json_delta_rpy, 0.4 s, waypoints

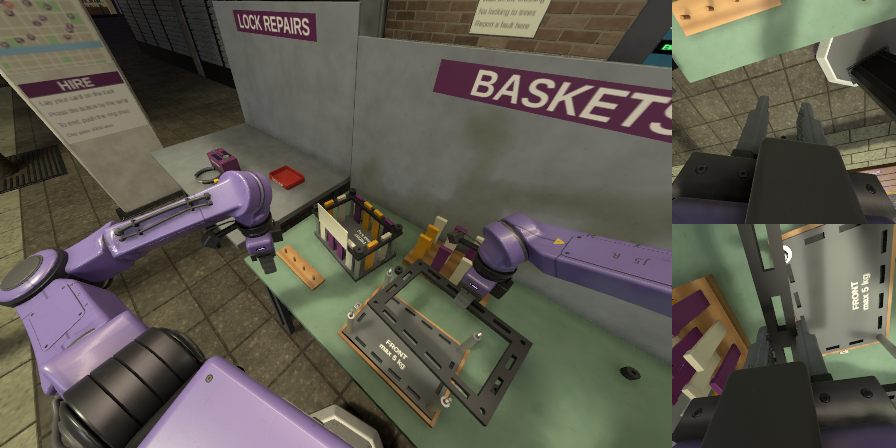R 484 -126 1006, 0 -1 -100, -91 42 0, 28. L 338 327 1051, 0 0 -100, -70 -71 0, 32. Base. Camera 123 36 1505, 63 31 -71, 45 -90 0

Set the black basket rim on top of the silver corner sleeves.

{"right": {"position": {"x": -2.7, "y": 61.6, "z": -16.3}, "rotation": {"roll": 0.4, "pitch": 0.2, "yaw": 6.8}, "grip": 0.00}, "left": {"position": {"x": -0.2, "y": 0.1, "z": -0.1}, "rotation": {"roll": -0.1, "pitch": 0.0, "yaw": 0.0}}}
